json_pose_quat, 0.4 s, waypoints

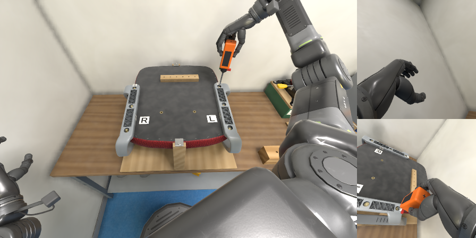R 473 -509 438, -4 4 -100, 74 67 0, 36, tips 16 21 124, 23 72 125, 5 72 126, -10 43 56, -22 41 51. L 445 277 353, 95 -8 -29, -30 -23 -93, 60, tips 15 -9 124, 21 -84 125, 4 -84 125, -13 -85 121, -28 -87 109. Base. Head -29 50. Camera 58 -38 712, 56 -31 -77, -49 -87 0
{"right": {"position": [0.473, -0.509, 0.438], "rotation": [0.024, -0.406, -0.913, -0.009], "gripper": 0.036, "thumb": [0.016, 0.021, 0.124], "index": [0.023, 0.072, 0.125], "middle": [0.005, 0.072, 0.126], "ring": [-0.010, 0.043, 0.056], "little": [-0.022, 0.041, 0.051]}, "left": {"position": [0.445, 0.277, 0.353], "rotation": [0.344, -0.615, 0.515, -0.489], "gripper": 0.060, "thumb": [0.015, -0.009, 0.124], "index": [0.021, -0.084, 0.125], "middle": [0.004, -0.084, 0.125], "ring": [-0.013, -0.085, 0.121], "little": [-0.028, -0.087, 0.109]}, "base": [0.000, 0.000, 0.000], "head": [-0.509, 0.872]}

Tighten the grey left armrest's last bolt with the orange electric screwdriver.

{"right": {"position": [0.472, -0.509, 0.431], "rotation": [0.029, -0.410, -0.911, -0.005], "gripper": 0.021, "thumb": [0.019, 0.053, 0.114], "index": [0.022, 0.055, 0.121], "middle": [0.005, 0.057, 0.120], "ring": [-0.010, 0.043, 0.055], "little": [-0.021, 0.042, 0.051]}, "left": {"position": [0.446, 0.277, 0.353], "rotation": [0.344, -0.615, 0.515, -0.488], "thumb": [0.016, -0.010, 0.124], "middle": [0.004, -0.085, 0.125]}, "head": [-0.510, 0.872]}
